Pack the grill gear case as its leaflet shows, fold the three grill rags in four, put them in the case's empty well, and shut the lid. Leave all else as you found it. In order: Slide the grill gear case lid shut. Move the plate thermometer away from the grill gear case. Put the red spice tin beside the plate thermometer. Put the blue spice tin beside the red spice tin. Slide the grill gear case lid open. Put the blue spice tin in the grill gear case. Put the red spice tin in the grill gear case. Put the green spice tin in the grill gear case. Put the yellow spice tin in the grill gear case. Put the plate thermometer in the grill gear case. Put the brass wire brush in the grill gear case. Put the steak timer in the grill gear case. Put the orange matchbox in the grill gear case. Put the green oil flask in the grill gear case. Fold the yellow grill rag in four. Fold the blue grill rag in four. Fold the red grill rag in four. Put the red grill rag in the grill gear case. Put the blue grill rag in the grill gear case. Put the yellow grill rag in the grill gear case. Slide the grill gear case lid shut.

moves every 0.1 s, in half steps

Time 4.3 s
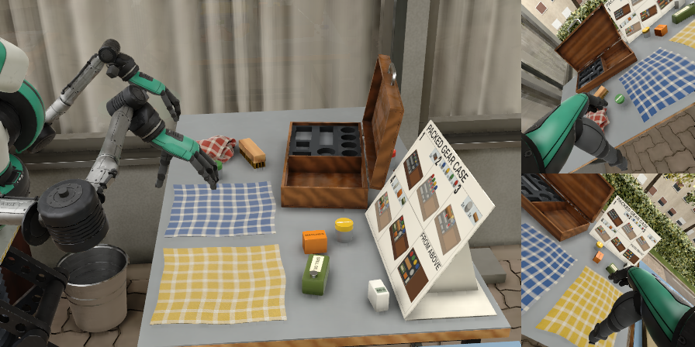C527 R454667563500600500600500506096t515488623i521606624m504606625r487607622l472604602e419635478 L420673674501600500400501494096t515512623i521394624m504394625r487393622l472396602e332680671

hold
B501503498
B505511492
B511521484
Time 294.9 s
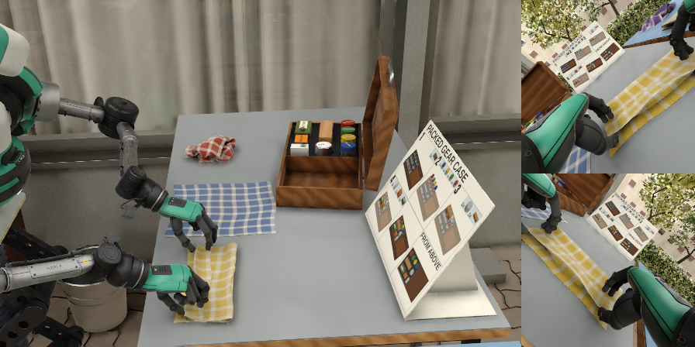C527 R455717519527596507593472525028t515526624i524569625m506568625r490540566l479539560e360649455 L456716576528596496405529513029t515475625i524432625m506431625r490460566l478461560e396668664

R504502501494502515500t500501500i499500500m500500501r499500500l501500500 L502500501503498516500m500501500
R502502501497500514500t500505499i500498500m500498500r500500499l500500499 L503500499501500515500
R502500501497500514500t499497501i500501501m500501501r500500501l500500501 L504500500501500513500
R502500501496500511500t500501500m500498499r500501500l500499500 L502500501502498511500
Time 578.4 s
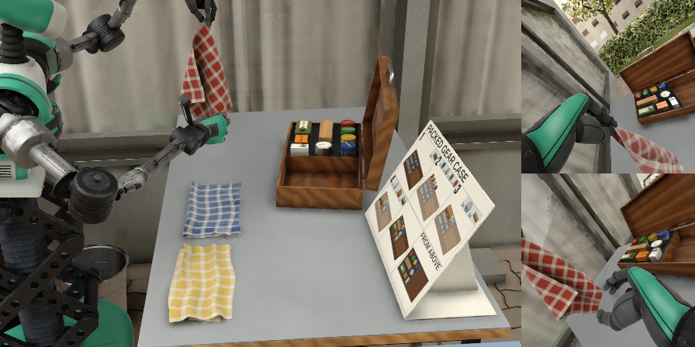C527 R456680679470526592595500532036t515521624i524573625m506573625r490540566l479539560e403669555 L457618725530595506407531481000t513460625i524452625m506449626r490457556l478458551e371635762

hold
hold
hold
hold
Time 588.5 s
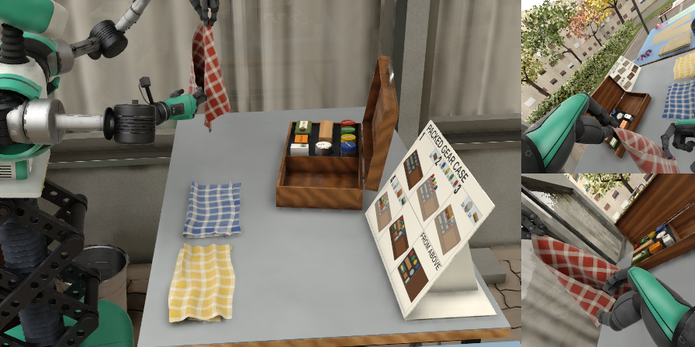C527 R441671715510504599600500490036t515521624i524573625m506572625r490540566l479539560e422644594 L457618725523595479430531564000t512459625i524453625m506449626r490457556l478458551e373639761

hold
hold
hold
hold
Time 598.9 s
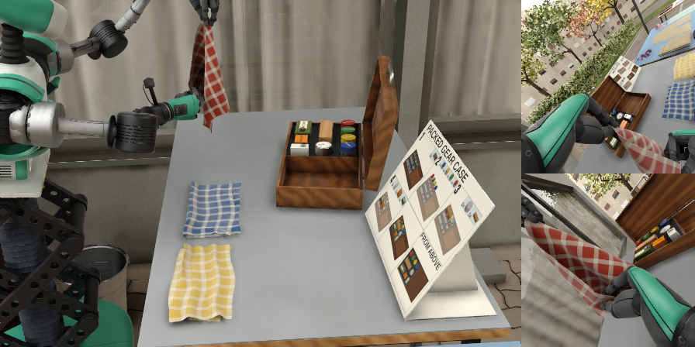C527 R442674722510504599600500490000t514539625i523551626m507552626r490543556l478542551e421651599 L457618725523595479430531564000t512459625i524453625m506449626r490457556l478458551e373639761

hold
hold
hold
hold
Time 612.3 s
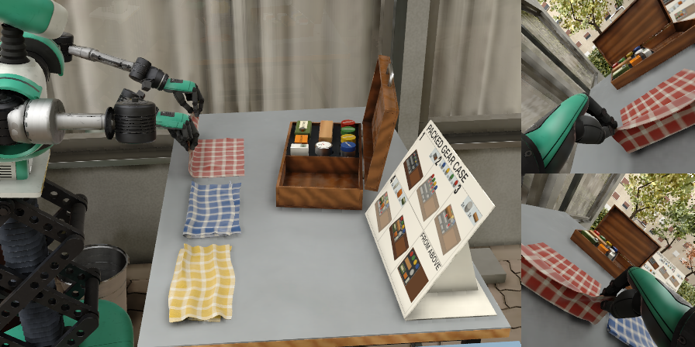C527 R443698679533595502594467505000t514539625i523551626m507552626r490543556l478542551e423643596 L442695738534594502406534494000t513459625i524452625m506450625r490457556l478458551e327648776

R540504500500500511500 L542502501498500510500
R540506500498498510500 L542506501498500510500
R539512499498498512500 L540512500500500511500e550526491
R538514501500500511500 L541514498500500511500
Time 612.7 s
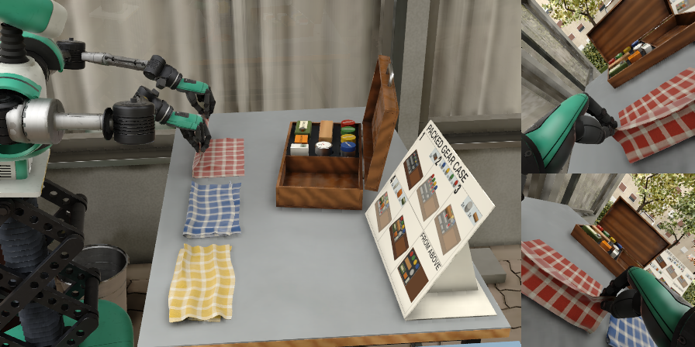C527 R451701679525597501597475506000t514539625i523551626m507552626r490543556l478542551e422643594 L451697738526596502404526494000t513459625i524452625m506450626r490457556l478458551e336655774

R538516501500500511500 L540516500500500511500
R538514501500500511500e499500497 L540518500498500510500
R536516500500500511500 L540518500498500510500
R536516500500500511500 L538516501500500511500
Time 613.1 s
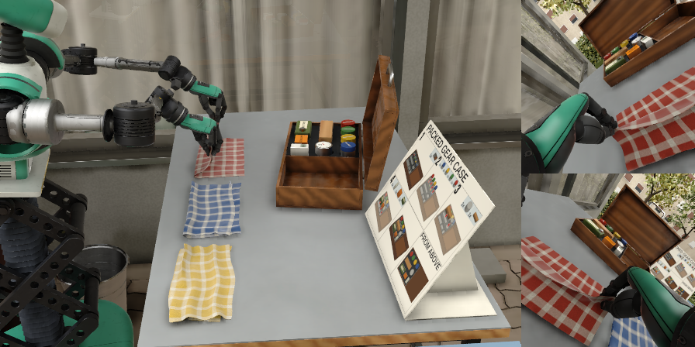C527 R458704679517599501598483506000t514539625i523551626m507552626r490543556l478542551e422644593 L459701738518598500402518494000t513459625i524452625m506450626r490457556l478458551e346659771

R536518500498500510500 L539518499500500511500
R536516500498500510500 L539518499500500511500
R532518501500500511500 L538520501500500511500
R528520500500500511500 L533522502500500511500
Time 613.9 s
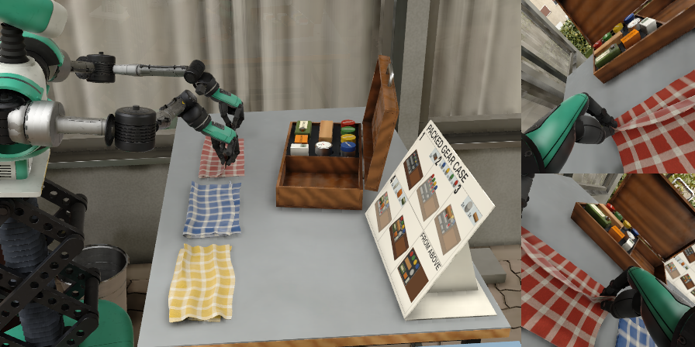C527 R468712679503600500600498506000t514539625i524551626m507552626r490543556l478542551e422648596 L471709739503600500400503495000t513459625i524452625m506449626r490457556l478458551e363664762

R511520500499500508500 L517522500499500508500
R511518500501500509500e500502506 L515522499498500510500
R510516502499500508500 L513520500501500509500
R508514501500500506500 L511516500500500506500
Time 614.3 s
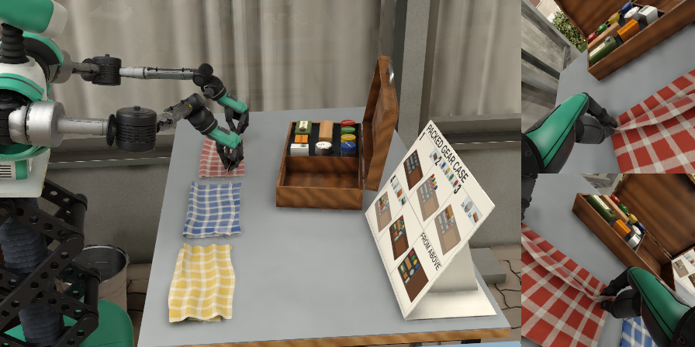C527 R470716679496600499600504506000t514539625i524551626m507552626r490543556l478542551e422649598 L474714739497600500400497495000t513459625i524452625m506449626r490457556l478458551e368665759

R504508500 L506510500500500504500
hold
R500500500500500500500
L498500499
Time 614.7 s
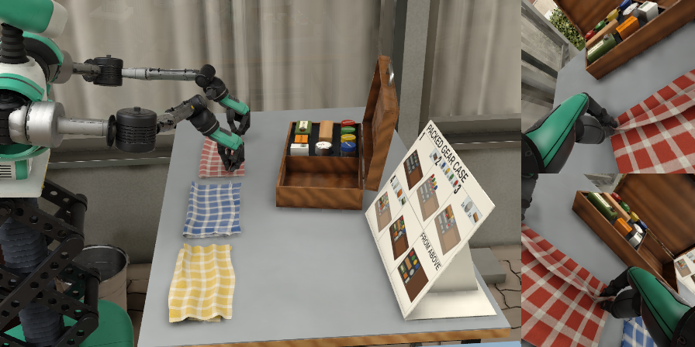C527 R471717679495600500600505506000t514539625i524551626m507552626r490543556l478542551e422650598 L474715739495600500400495495000t513459625i524452625m506449626r490457556l478458551e370665757

L498500499
hold
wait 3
R500498500500500504500 L502500501499498504500
R501498498499500508500 L502498501499498508500
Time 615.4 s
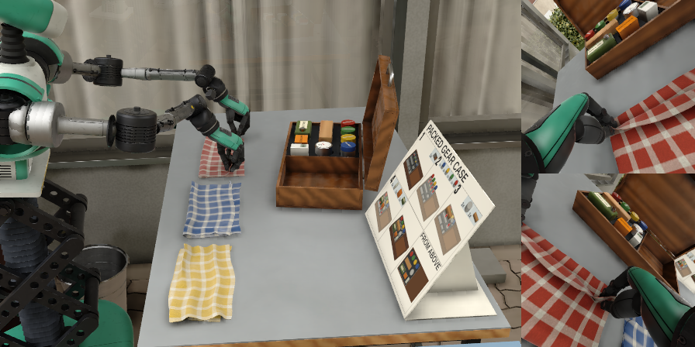C527 R471717679494600500600506506000t514539625i524551626m507552626r490543556l478542551e422650598 L474715739494600499400494494000t513459625i524452625m506449626r490457556l478458551e370665757

R503500499498500510500 L503498499499500508500
R503500499499500508500 L502498501499500508500
R502500501501500509500 L502500501498500510500
R503500499500500511500 L502498501500500511500
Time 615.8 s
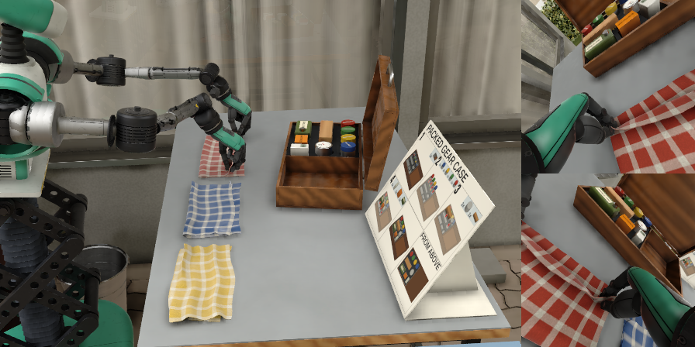C527 R471717679488599499599512506000t514539625i524551626m507552626r490543556l478542551e422650599 L475715739488599499401488494000t513459625i524452625m506449626r490457556l478458551e373665755

R503500499498500510500 L503498499500500511500
R503500499499500508500 L502498501501500509500
R502498501499500508500 L502500501499500508500
R502498501498500510500 L502500501499500508500
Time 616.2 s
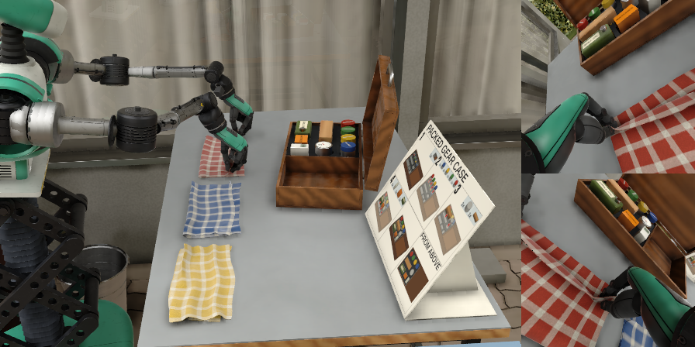C527 R471717679481598499598519506000t514539625i524551626m507553626r490543556l478542551e421650601 L475715739481598499402481494000t512459625i524452625m506449626r490457556l478458551e376664752

R502498501500500511500 L502498501498500510500
R503500499501500509500 L502500501500500511500
R503500499499500508500 L502500501500500511500
R503500499498500510500 L502498501501500509500
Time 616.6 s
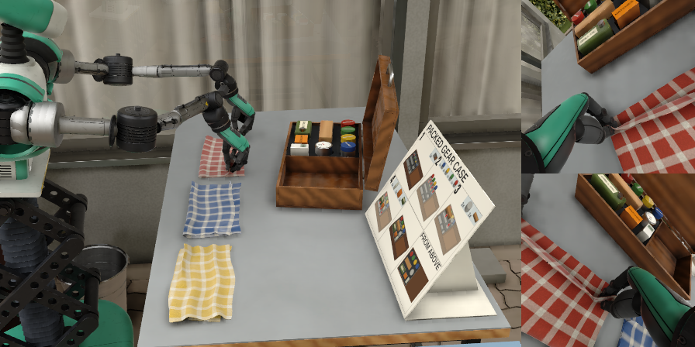C527 R471717679474597498596526505000t514539625i524551626m507553626r490543556l478542551e421651603 L475715739474597498404474494000t512459625i524452625m506449626r490457556l478458551e380662749

R500500500498500510500 L502498501499500508500
R501500498501500509500 L502500501499500508500
R503500499501500509500 L502500501500500511500
R503500499498500510500 L502500501500500511500
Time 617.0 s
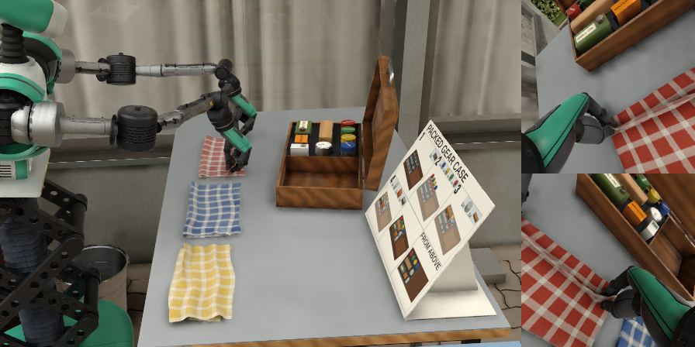C527 R471717679467595498594533506000t514539625i524551626m507553626r490543556l478542551e421651605 L475715739468595498406468494000t512459625i524452625m506449626r490457556l478458551e384661745

R502498501498500510500 L502500501499500508500
R502498501499500508500 L500498500500500506500
R501500498
hold
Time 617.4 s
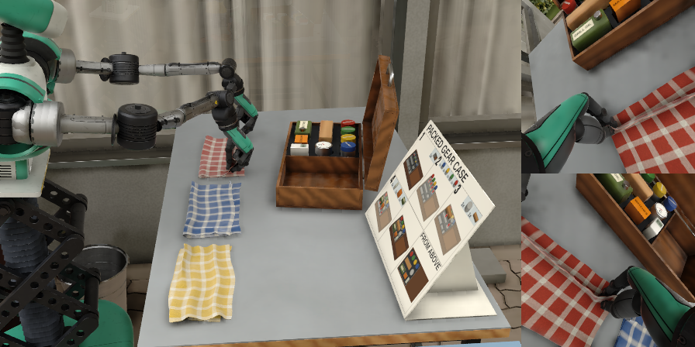C527 R472717679462593498592538505000t514539625i524551626m507553626r490543556l478542551e420651608 L475715739463593497407463494000t512459625i524452625m506449626r490457556l478458551e386659743

L500500500
hold
hold
R500494500 L500494500
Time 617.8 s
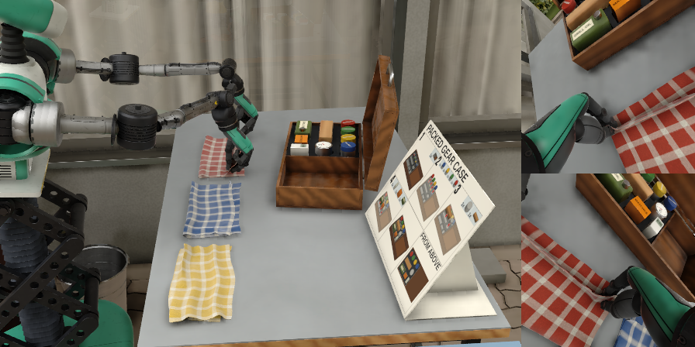C527 R472717679462593498592538505000t514539625i524551626m507553626r490543556l478542551e420651607 L475715739463593498407463494000t512459625i524452625m506449626r490457556l478458551e386659742

R500490500t502511496i499497498m499497497r500499502l500499501 L500492500t503490496i499500499m500501497r500500502l500501501
R500488500t501494499i501513501m499510499r500496504l501498503 L499490502t503507500i501487502m500488499r500503503l501501503
R500490500t501482499i501520500m499518499r500498508l501498507 L497490501t503520500i501477501m500482499r500502508l501503506
Rt501478500i500519500m500521500r500499505l500499505 L500492500t503522500i501474500m500479500r500501505l501501505
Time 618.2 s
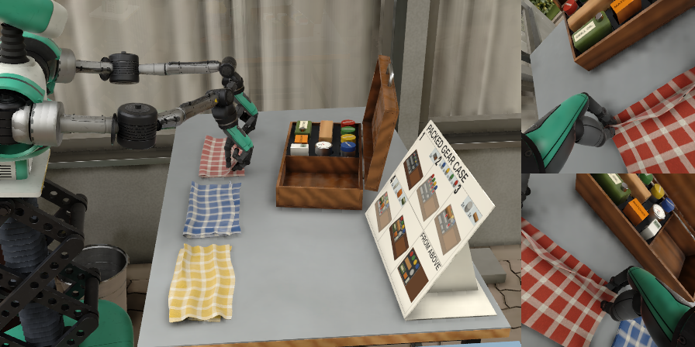C527 R472715679462593498592538505010t515536624i524561626m506561625r490540560l479540554e421651607 L475713739463593498407463494008t514464625i524444627m506439625r490460560l479460554e386659743

Rt500483500i499514499m500514500r500500503 Li500481498r500500503l500501503
Rt500493500i499506499r500500502l500500502 Li499491498m500493500r500500502l500500502
Rr500500502 Lt500502500i499497500r500501503l500501502
Rr500500502 Lr500500502l500500502
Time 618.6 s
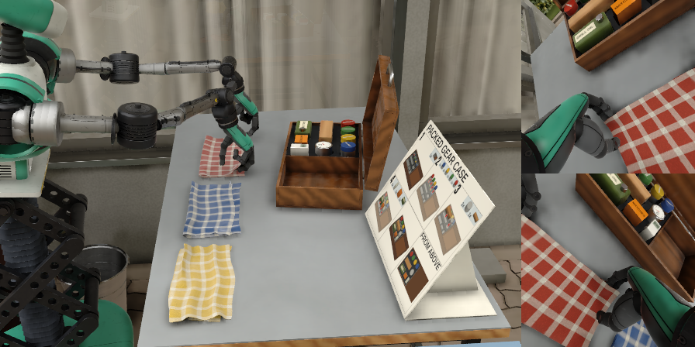C527 R472715679462593498592538505040t515519624i523574625m506574625r490540564l478539558e421651607 L475713739463593498407463494041t515481624i524426625m506425625r490460564l478461558e386658743

Rr500500502l501500501 Lr500500502l500500502
hold
Li500501500
hold
R506498500501500496500 L504498500501500498500
R515498501501500492500 L508498501500500494500
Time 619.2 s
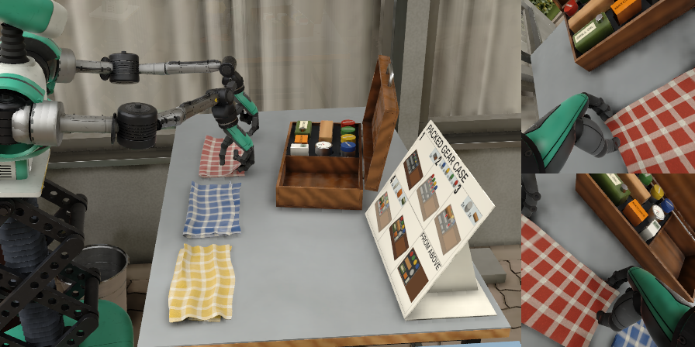C527 R472715679463593498593537505040t515519624i523574625m506575625r490540566l479539559e421651607 L476713739464593498407464494041t515481625i524426626m506425625r490460566l478461560e387658742

R519498501502500490500 L511498500501500492500
R519498501500500489500 L510498502501500492500
R519496501500500489500 L511498500501500492500
R518492502502500490500 L510496502499500491500
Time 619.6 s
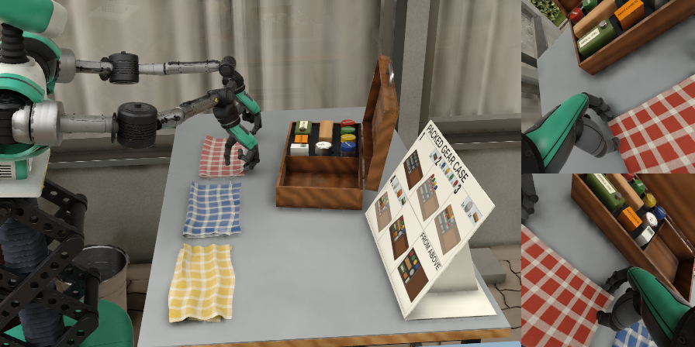C527 R476715679470595498595530506040t515519624i523574625m506575625r490540566l479539559e421650608 L478713739469595498405469494041t515481625i524426626m506425625r490460566l478461560e386659743

R513480500502500488500e503484491 L508488501500500489500
R506464500501500485500e506476483 L504476500500500487500
R501446498500500483500e507470475 L500458500501500485500e478492532
R497436497501498481500e507468469 L497446501501500481500
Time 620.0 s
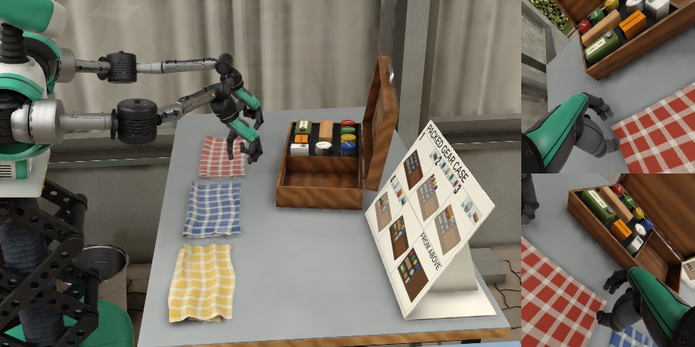C527 R479708679479598499598521506040t515519624i523574625m506575625r490540566l479539559e422646605 L480708739477597498403477494041t515481625i524426626m506425625r490460566l478461560e383659747

R491428490501494479500 L493438502501502479500
R485434477502490482500t500499500i500501500m500501500 L485444499501506481500t500501500i500499500m500499500
R476450461503482486500 L475452499499514485500
R468468448503476492500t500498500i500502500m500502500 L461464501498520489500t500502500i500498500m500498500
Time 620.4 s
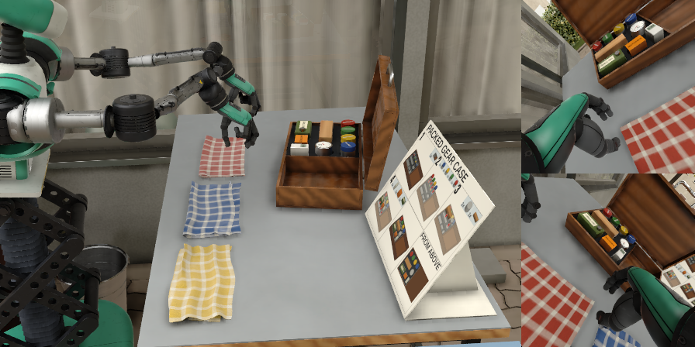C527 R476695675493600499599507513041t515519624i523575625m506575625r490540566l479539559e423640593 L478697740491600500400491499042t515481625i524425626m506425625r490460566l478461560e375658756

R461482437501470496500 L452478502498524495500
R458488429501466498500t500497500i500502500m500502500 L448486502498526499500t500502500i500498500m500498500
R455490424500462500500i500502500e473492394 L444490503498530499500i500498500
R454490423499462502500i500502500m500502500 L440490501498532499500t500502500i500498500m500498500
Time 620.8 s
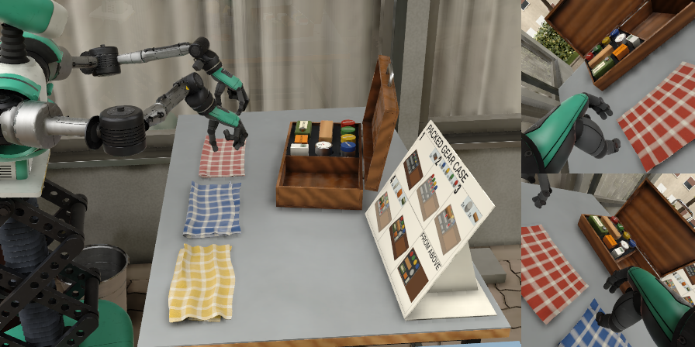C527 R468692661496600499593505536046t515516624i524577625m506577625r490540566l479539559e419639572 L467693740494600501402494517046t515483625i524423626m506423625r490460566l478461560e366658763

R454490423500462500500t500498500i500502500m500502500 L438490501498532499500t500502500i500498500
R455490424502462501500t500498500i500502500m500502500 L437490503498532499500t500502500i500498500m500498500e449488528
R455492424502462501500i500502500m500502500 L437492503497534501500t500502500i500498500m500498500e448486526
R455490424500462500500t500498500i500502500m500502500 L437490503496534500500t500502500i500498500
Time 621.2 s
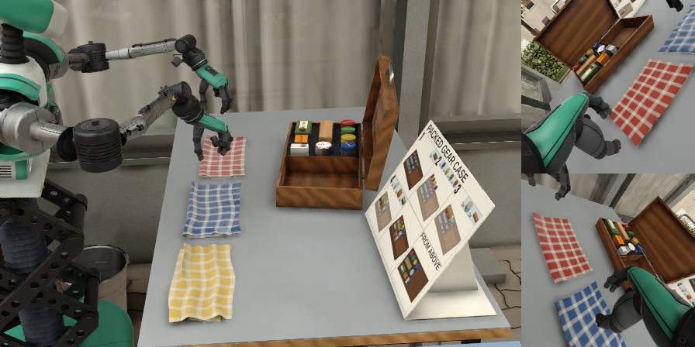C527 R459690646496600499581504559050t515514624i524579625m506580625r490540566l479539559e409639553 L455692740495600501408495539050t515485625i524421626m506421625r490460566l478461560e355656769

R454492423500462500500t500498500i500502500m500502500 L438490501496534500500t500502500i500498500m500498500
R456492422500462500500t500497500i500502500m500502500 L437490503498532499500t500502500i500498500m500498500
R456492422502462501500i500502500m500502500 L437490503498532499500t500502500i500498500m500498500
R456490422501462503500t501498500i500502500m500502500 L437490503498532499500t500502500i500498500m500498500
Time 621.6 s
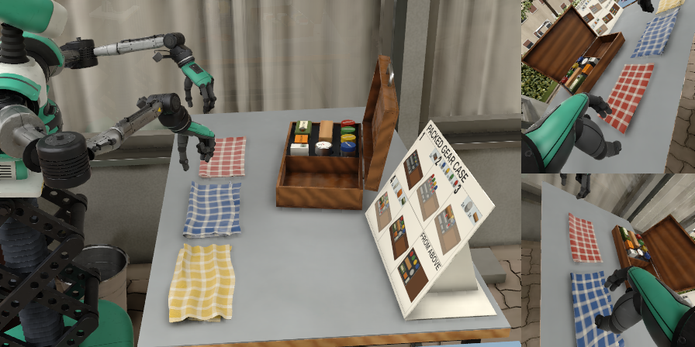C527 R449688630498600499562502578055t514512624i524582625m506582625r490540566l479539559e395639538 L442690740497600501419497559054t515487625i524419626m506418625r490460566l478461560e345654773

R455490424499462502500t501498500i500502500m500502500 L437490503497532501500t500503500i500498500m500498500
R455492424500462500500t500498500i500502500m500502500 L437492503497532501500i500498500m500498500
R456492422500462500500t500498500i500502500m500502500 L439490503498534499500t500503500i500498500m500498500
R456490422500462500500t500498500i500502500m500502500 L439490503498534499500t500503500i500497500m500497500
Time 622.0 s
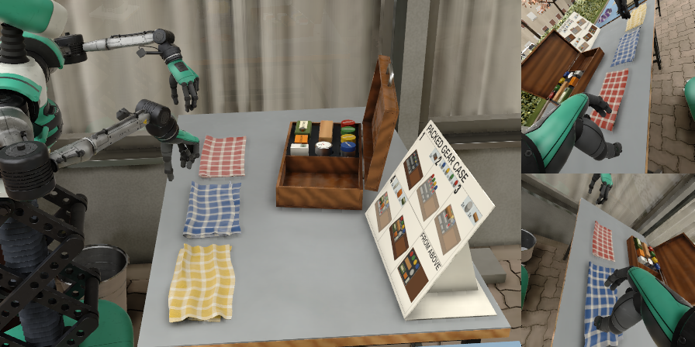C527 R440686615499600498540502592059t515510624i524584625m506584625r490540566l479539559e380639528 L429688741498600501435498576059t515490625i524416626m506416625r490460566l478461560e336650775

R456490422502462501500t500498500i500502500m500502500 L437490503498532499500
R455490424502462501500t500498500i500502500m500502500 L437490503497532501500t500503500i500497500m500497500
R454492421499462502500t500498500i500502500m500502500 L437492503497532501500
R456490422499462502500t500497500i500502500m500502500 L439490503498532499500t500502500i500498500m500498500
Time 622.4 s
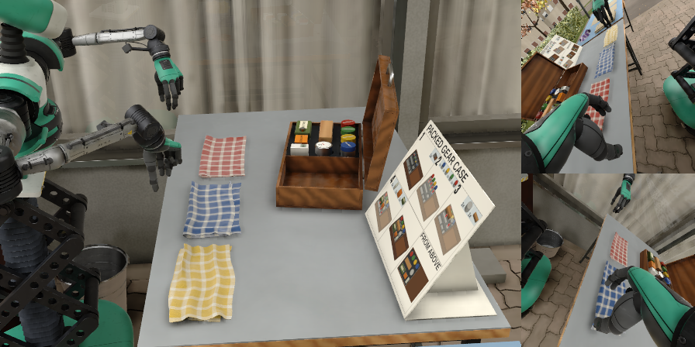C527 R430684599500600499514501599064t515508624i524586625m506586625r490540566l479539559e366639523 L416686741499600501454499589066t515493625i524413626m506413625r490460566l478461560e327645776

R457490425500464500500i500502500m500502500 L444490503498530499500
R460490428500466500500t500498500i500502500m500502500e454506492 L448490502498528499500t500502500i500498500m500498500
R466492436499470502500 L454494502497524501500m500499500
R473494447501474503500t500499500i500501500 L463496501497520501500m500499500
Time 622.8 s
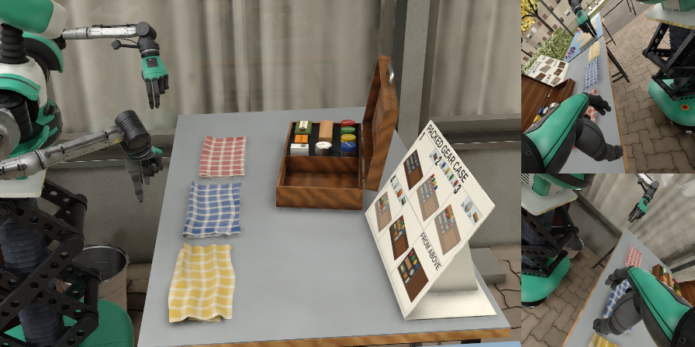C527 R422682585501600500491500600068t515505624i524588625m506589625r490540566l479539559e355639522 L405684741500600500473500596069t515495625i524411626m506411625r490460566l478461560e320639776

R480496463501480503500i500501500m500501500 L474496501497514501500
R486496474499486502500 L482496502500510500500
L491498501
R498500495500498500500
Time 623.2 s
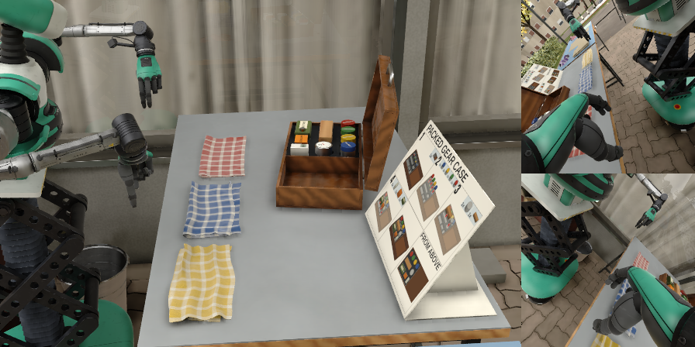C527 R419682580500600500480500598069t515505625i524589625m506589625r490540566l479539559e353639521 L401684742500600500480500598070t515495625i524411626m506411625r490460566l478461560e318637776

hold
hold
hold
B504498498
B511493494
